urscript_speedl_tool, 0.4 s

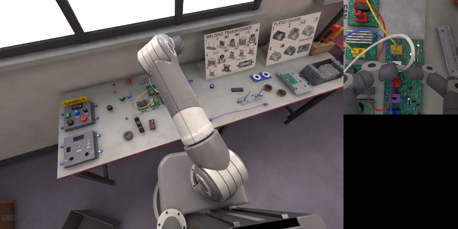R -107 765 681, -46 88 -14, -31 -1 95, 7, tips 0 -16 158, 30 94 176, 0 14 161, -30 94 177. Base. Camera 853, 0 87 50, 100 0 0

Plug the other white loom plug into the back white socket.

speedl(in_tool([-0.022, -0.018, 0.038, 0.00, 0.00, 0.00]), a=5)
rq_move(255)
set_thumb([0.000, -0.017, 0.013])
set_index([0.000, -0.003, 0.003])
set_middle([0.000, 0.022, 0.015])
set_ring([0.000, 0.000, 0.000])
set_base([0.000, 0.000, 0.000])
